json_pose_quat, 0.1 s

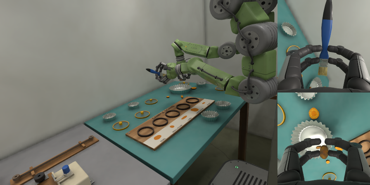R 495 -84 97, -8 -7 -99, -88 47 4, 7, tips 18 -13 128, 18 10 126, -18 18 129, -18 -17 129. L 513 176 206, 98 11 -18, 21 -41 89, 10, tips 18 15 130, 18 -11 130, -18 -18 130, -18 19 130. Base. Camera -169 890 413, 75 -59 -30, -65 -74 -15
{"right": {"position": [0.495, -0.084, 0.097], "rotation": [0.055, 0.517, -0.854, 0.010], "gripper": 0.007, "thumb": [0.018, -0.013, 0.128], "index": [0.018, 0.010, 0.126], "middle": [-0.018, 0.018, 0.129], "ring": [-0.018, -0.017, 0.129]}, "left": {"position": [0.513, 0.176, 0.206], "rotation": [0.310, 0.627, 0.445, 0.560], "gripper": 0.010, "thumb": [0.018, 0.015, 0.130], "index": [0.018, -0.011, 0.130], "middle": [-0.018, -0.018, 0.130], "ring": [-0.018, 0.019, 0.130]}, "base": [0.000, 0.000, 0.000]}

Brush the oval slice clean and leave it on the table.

{"right": {"position": [0.488, -0.076, 0.114], "rotation": [0.026, 0.645, -0.764, 0.005], "thumb": [0.018, -0.013, 0.127], "middle": [-0.018, 0.011, 0.126], "ring": [-0.018, -0.010, 0.126]}, "left": {"position": [0.510, 0.139, 0.204], "rotation": [0.317, 0.633, 0.437, 0.555], "gripper": 0.000, "thumb": [0.018, 0.010, 0.127], "index": [0.016, -0.001, 0.124], "middle": [-0.020, -0.010, 0.127], "ring": [-0.020, 0.010, 0.126]}}
